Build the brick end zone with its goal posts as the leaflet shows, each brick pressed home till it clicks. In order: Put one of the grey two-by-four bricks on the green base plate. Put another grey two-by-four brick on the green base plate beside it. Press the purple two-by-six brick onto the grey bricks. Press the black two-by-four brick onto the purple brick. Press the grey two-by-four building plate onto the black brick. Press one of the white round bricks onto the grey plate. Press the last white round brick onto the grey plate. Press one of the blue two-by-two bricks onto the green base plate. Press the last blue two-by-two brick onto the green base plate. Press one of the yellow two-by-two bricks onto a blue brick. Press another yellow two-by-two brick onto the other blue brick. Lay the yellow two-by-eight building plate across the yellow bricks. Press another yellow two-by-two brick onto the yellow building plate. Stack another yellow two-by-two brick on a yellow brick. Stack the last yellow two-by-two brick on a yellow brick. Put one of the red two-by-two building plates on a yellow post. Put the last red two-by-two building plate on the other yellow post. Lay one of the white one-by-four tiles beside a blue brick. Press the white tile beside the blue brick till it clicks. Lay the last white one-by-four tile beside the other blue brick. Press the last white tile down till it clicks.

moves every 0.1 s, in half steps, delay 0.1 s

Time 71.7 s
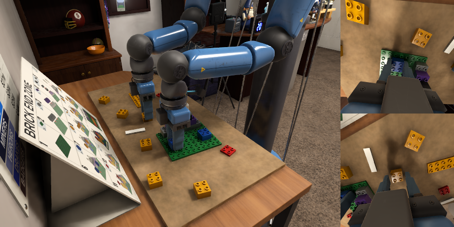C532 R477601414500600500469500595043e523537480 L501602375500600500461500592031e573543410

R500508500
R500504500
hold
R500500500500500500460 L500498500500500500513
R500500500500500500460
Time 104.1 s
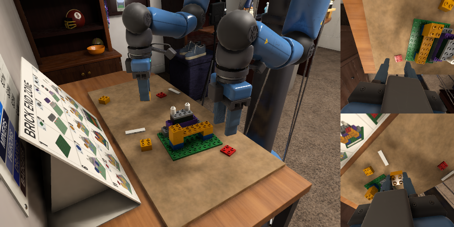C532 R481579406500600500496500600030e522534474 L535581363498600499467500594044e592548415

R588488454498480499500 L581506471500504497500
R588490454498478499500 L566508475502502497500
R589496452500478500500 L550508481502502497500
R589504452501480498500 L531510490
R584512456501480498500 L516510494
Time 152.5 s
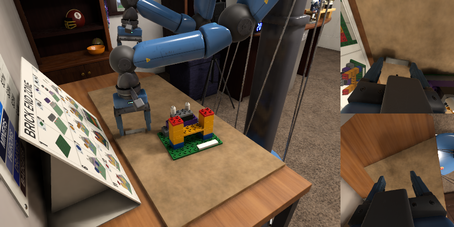C532 R454575487486599495595515528070e533547512 L469603394500600500597499525075e545528411

hold
hold
L500500500500500500460
L500500500500500500460
L500498500500500500460
hold
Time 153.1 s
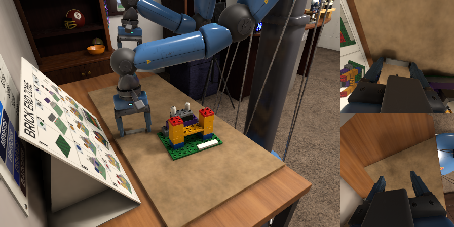C532 R454575487486599495595515528070e533547512 L469605394500600500597500525075e545528411

hold
L500500500500500500460
L500500500500500500490
L500500500500500500490
L500500500500500500490
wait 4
L501480498
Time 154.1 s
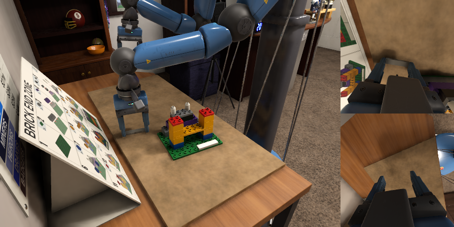C532 R454575487486599495595515528070e533547512 L469605394500600500597500525063e545528411

L499460492
L491458464500498500500
L487466435500496500500
L492472414500494500500
L502480406500494500500
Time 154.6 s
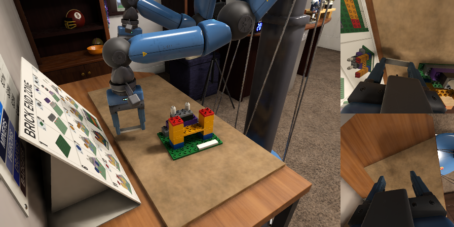C532 R454575488486599495595515528070e533547512 L467596384500600500596500527063e544526408

L520486409500494500500
L536488413500494500500
L556490427498494499500
L574492442498494499500
L586496467500494500500
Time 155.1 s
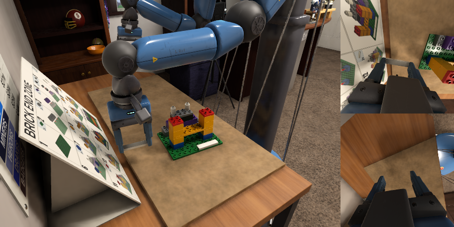C532 R454575487486599495595515528070e533547512 L477592361500600500595500532063e546525397

L593500489500494500500
L595506510498494499500
L592510525498494499500
L576514534501494498500
L561518535
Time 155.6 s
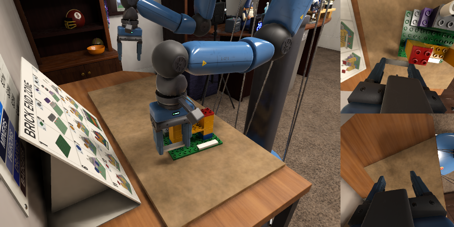C532 R454575487486599495595515528070e533547512 L502593362500600499593501538063e568539403

L539522525501498498500
L521522515500498500500
L508518506
L502516501
L500512500
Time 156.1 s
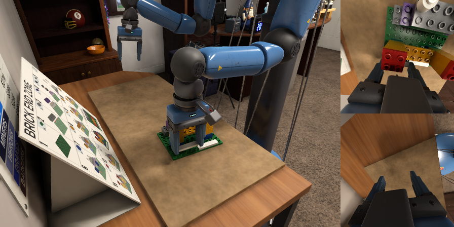C532 R454575487486599495595515528070e533547512 L509599367500600500592500540063e577544409

L500506500
hold
hold
hold
L500508503
L502514504
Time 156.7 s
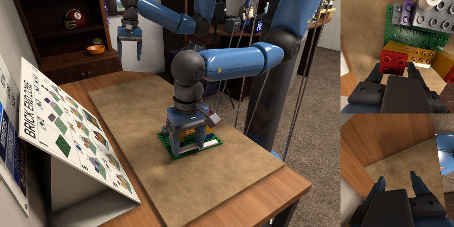C532 R454575487486599495595515528070e533547512 L509600367500600500592500540063e577544409

L503510502
hold
L503502500
L504502501
hold
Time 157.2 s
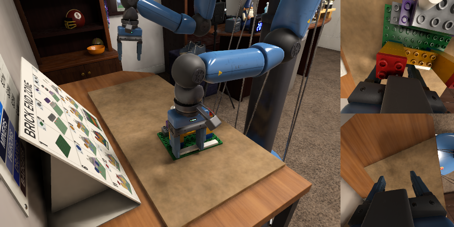C532 R454575487486599495595515528070e533547512 L510602367500600500592500540063e578544409

L503502502
L502502501
L502504501
hold
hold
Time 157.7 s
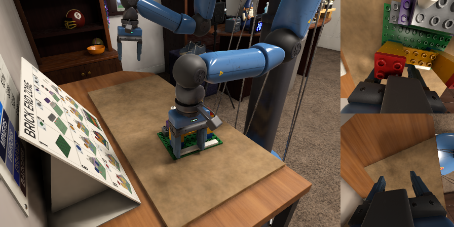C532 R454575487486599495595515528070e533547512 L510602367500600500592500540063e578544409

L502502501
L502500501501502498512
hold
L502498501500500500500
hold
hold
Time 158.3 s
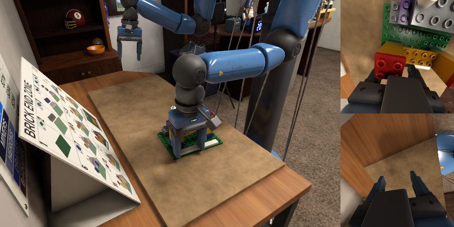C532 R454575487486599495595515528070e533547512 L510602367500600500592500539063e579544409

hold
hold
L498492499
L500486500500500500461
L500490500
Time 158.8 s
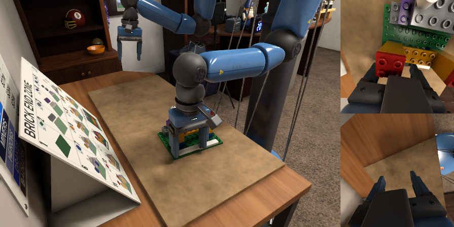C532 R454575487486599495595515528070e533547512 L510601367500600500592500539075e579544409

hold
L500498500
hold
hold
hold
hold
